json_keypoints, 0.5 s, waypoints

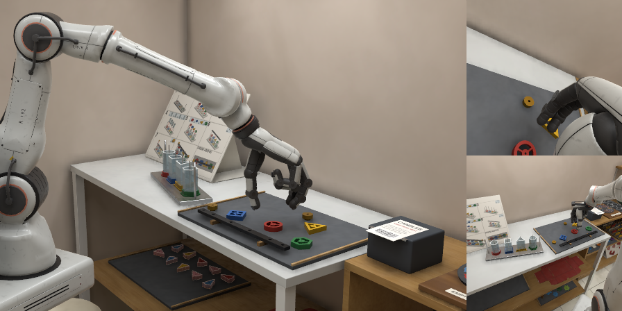R 431 -464 881, -1 1 -100, 71 -70 -1, 69, tips 21 21 176, 34 112 178, 9 112 178, -14 57 94, -30 55 84. Base. Camera -880 -1125 1350, 84 49 -24, 51 -86 0
{"arm": {"points": [431.6, -465.4, 1001.1, 399.1, -432.4, 881.7, 462.3, -495.2, 880.4], "thumb": [21.1, 21.3, 176.2], "index": [33.8, 111.7, 177.7], "middle": [9.1, 111.8, 178.0], "ring": [-14.2, 56.8, 93.8], "little": [-30.1, 55.5, 84.3]}, "base": [0.0, 0.0, 0.000]}

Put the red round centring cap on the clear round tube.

{"arm": {"points": [430.9, -463.9, 984.1, 398.6, -431.8, 864.5, 462.0, -495.0, 863.8], "thumb": [21.1, 20.8, 176.7], "index": [33.6, 112.0, 178.2], "middle": [9.1, 112.3, 177.9], "ring": [-14.3, 57.0, 94.0], "little": [-29.6, 55.4, 84.2]}, "base": [0.0, -0.1, 0.000]}
